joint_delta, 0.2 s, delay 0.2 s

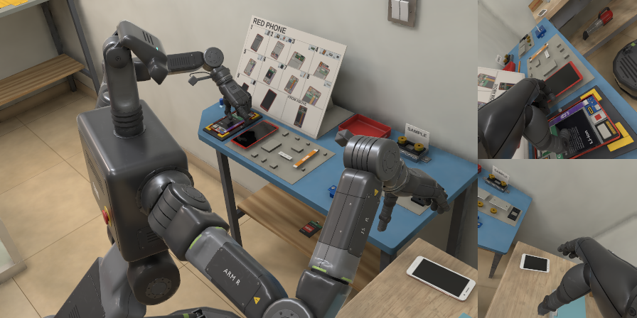R joints 51 77 -9 112 78 -94 24, 430 -425 248, 0 0 -100, 100 0 0, 96, tips 15 -12 123, 21 106 124, 4 106 125, -13 107 122, -28 104 102. L joints 66 75 -67 87 121 -69 -74, 444 386 21, 1 -4 -100, -25 97 -4, 39, tips 15 -10 115, 15 -84 117, 6 -43 72, -10 -40 63, -22 -40 56. Torso joints 225. Base. Camera -128 -988 993, 30 74 -60, 88 -45 -12

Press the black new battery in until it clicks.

R501499500500500500500500 L489502498500503513491501t500499499i500500499m500500501r501500503l501500502 B500500500
